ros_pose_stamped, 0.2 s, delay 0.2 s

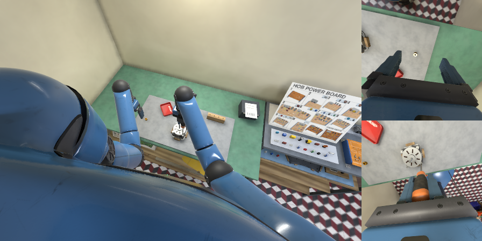R 437 177 228, 0 -1 -100, 7 -100 1, 30. L 400 480 164, 0 0 -100, -10 99 0, 94. Base. Head 25 60. Camera 91 29 912, 45 21 -87, 43 -90 0
right_pose: {position: {x: 0.4369, y: 0.1766, z: 0.2277}, orientation: {x: 0.999, y: 0.033, z: 0.001, w: 0.004}}
right_gripper: {position: 0.0302}
left_pose: {position: {x: 0.4003, y: 0.4803, z: 0.1641}, orientation: {x: 0.051, y: -0.999, z: 0.000, w: 0.001}}
left_gripper: {position: 0.0940}
base: {forward: 0.0000, left: 0.0000, turn_left: 0.000}
head: {pan: 0.441, tilt: 1.053}

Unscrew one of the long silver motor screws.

right_pose: {position: {x: 0.4371, y: 0.1768, z: 0.2354}, orientation: {x: 0.999, y: 0.041, z: 0.000, w: 0.004}}
right_gripper: {position: 0.0245}
left_pose: {position: {x: 0.4002, y: 0.4803, z: 0.1643}, orientation: {x: 0.051, y: -0.999, z: 0.000, w: 0.001}}
head: {pan: 0.438, tilt: 1.053}
